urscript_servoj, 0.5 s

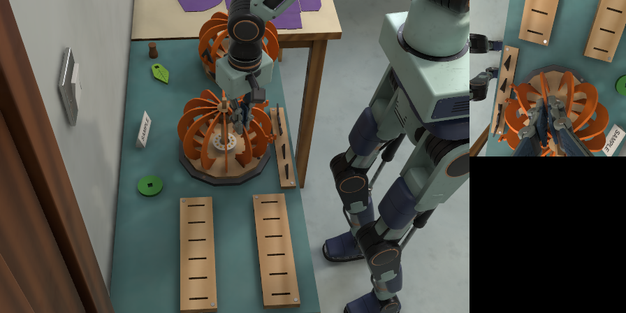R joints -39 35 -35 117 29 36 54, 458 60 953, 1 -5 -100, 93 37 -1, 3. Torso joints 440. Base. Camera 641 892 1848, -13 -63 -76, -98 19 1
servoj([-0.6740, 0.6193, -0.6087, 2.0348, 0.4975, 0.6353, 0.9360])
rq_move(249)
set_torso([0.440])
set_base([0.000, 0.000, 0.0000])

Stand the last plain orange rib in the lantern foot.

servoj([-0.6532, 0.6353, -0.5910, 2.0309, 0.5132, 0.6241, 0.9195])
rq_move(255)
